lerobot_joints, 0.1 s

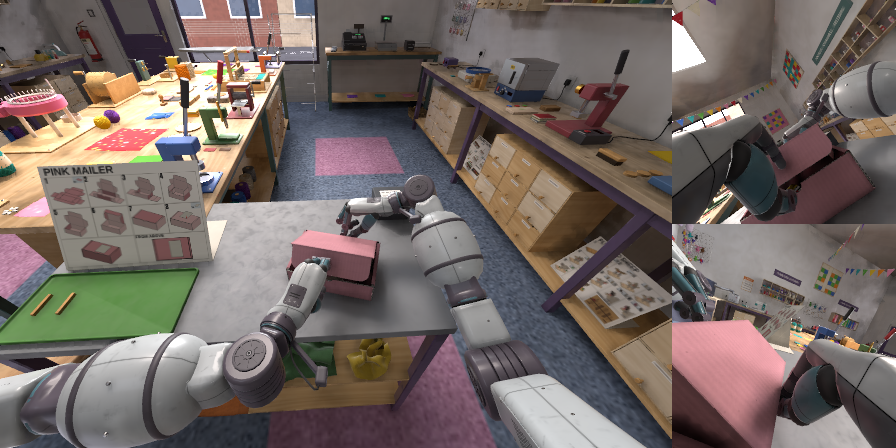R joints 57 14 -15 81 80 -87 -48, 746 -31 58, -14 44 -89, 26 88 40, 0, tips 19 49 154, 25 65 155, 9 55 93. L joints 59 51 -79 139 144 66 -96, 558 30 103, 68 -23 -70, -66 21 -72, 21, tips 21 -29 153, 22 -87 155, 8 -55 93. Torso joints 483. Base. Head 0 42. Camera 197 0 604, 74 0 -67, 0 -100 0
{"right_j1.pos": 57.2, "right_j2.pos": 14.1, "right_j3.pos": -15.3, "right_j4.pos": 80.8, "right_j5.pos": 79.9, "right_j6.pos": -86.6, "right_j7.pos": -47.9, "right_grip.pos": 0, "right_thumb_x.pos": 19.0, "right_thumb_y.pos": 49.1, "right_thumb_z.pos": 153.8, "right_index_x.pos": 25.3, "right_index_y.pos": 64.7, "right_index_z.pos": 155.2, "right_middle_x.pos": 8.7, "right_middle_y.pos": 54.7, "right_middle_z.pos": 93.0, "left_j1.pos": 58.7, "left_j2.pos": 50.9, "left_j3.pos": -79.0, "left_j4.pos": 138.6, "left_j5.pos": 143.5, "left_j6.pos": 65.5, "left_j7.pos": -96.0, "left_grip.pos": 18, "left_thumb_x.pos": 21.1, "left_thumb_y.pos": -29.3, "left_thumb_z.pos": 153.0, "left_index_x.pos": 22.3, "left_index_y.pos": -86.6, "left_index_z.pos": 154.9, "left_middle_x.pos": 8.2, "left_middle_y.pos": -54.8, "left_middle_z.pos": 93.0, "t1.pos": 483.2, "forward.pos": 0.0, "left.pos": 0.0, "turn_left.pos": 0.0, "pan.pos": 0.0, "tilt.pos": 42.0}

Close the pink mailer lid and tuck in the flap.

{"right_j1.pos": 57.2, "right_j2.pos": 14.1, "right_j3.pos": -15.3, "right_j4.pos": 80.8, "right_j5.pos": 79.9, "right_j6.pos": -86.6, "right_j7.pos": -47.9, "right_grip.pos": 0, "right_thumb_x.pos": 21.1, "right_thumb_y.pos": 51.8, "right_thumb_z.pos": 153.2, "right_index_x.pos": 25.3, "right_index_y.pos": 64.5, "right_index_z.pos": 155.5, "right_middle_x.pos": 8.7, "right_middle_y.pos": 54.7, "right_middle_z.pos": 93.1, "left_j1.pos": 59.2, "left_j2.pos": 50.5, "left_j3.pos": -78.7, "left_j4.pos": 137.9, "left_j5.pos": 144.2, "left_j6.pos": 65.1, "left_j7.pos": -96.0, "left_grip.pos": 18, "left_thumb_x.pos": 21.2, "left_thumb_y.pos": -29.4, "left_thumb_z.pos": 153.0, "left_index_x.pos": 21.3, "left_index_y.pos": -87.5, "left_index_z.pos": 155.0, "left_middle_x.pos": 8.2, "left_middle_y.pos": -54.3, "left_middle_z.pos": 93.6, "t1.pos": 483.1, "forward.pos": 0.1, "left.pos": 0.1, "turn_left.pos": 0.0, "pan.pos": -0.1, "tilt.pos": 42.0}
